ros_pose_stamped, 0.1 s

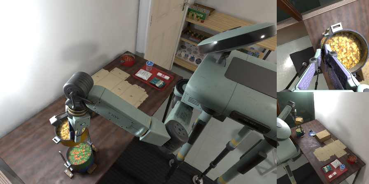R 474 506 305, 7 20 -98, 93 -36 -1, 7. Base. Camera 130 686 925, 34 -60 -72, -83 -55 8
pose: {position: {x: 0.4742, y: 0.5062, z: 0.3049}, orientation: {x: -0.819, y: -0.563, z: -0.086, w: 0.062}}
gripper: {position: 0.0070}
base: {forward: 0.0000, left: 0.0000, turn_left: 0.000}

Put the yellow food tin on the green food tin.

pose: {position: {x: 0.4647, y: 0.5154, z: 0.2909}, orientation: {x: -0.819, y: -0.564, z: -0.087, w: 0.060}}
gripper: {position: 0.0000}
base: {forward: -0.0001, left: 0.0003, turn_left: 0.000}
